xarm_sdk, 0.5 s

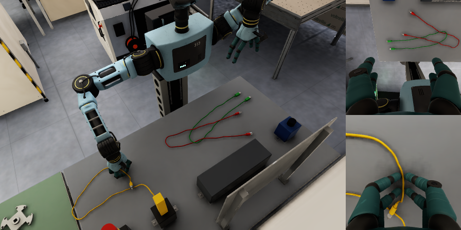R 334 -543 16, 0 0 -100, -38 93 0, 6, tips 19 -13 130, 19 10 129, -19 11 130, -19 -13 130. L 319 141 366, 0 0 -100, 0 -100 0, 112, tips 19 66 131, 19 -66 131, -19 -66 131, -19 66 131. Base. Camera 846 -512 966, -54 28 -79, 53 84 -6
right.set_servo_cartesian([333.6, -543.2, 16.1, 180.0, -0.1, -158.0])
right.set_gripper_position(49)
right.move_thumb(18.8, -12.5, 130.1)
right.move_index(18.6, 10.1, 129.3)
right.move_middle(-18.6, 10.9, 129.5)
right.move_ring(-18.6, -12.6, 129.7)
left.set_servo_cartesian([318.8, 141.3, 365.9, -180.0, 0.1, 0.1])
left.set_gripper_position(850)
left.move_thumb(18.6, 66.1, 131.0)
left.move_index(18.6, -66.1, 131.1)
left.move_middle(-18.6, -66.1, 131.1)
left.move_ring(-18.6, 66.1, 131.0)
base.move(0.0, 0.0, 0.0)

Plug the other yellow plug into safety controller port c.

right.set_servo_cartesian([384.8, -522.7, 57.5, 180.0, -0.1, -157.9])
right.set_gripper_position(208)
right.move_thumb(18.8, -21.9, 130.8)
right.move_index(18.6, 21.4, 131.0)
right.move_middle(-18.6, 22.0, 131.1)
right.move_ring(-18.6, -22.0, 131.3)
left.set_servo_cartesian([318.6, 141.3, 365.9, -180.0, 0.2, 0.1])
base.move(0.1, 0.0, 0.0)
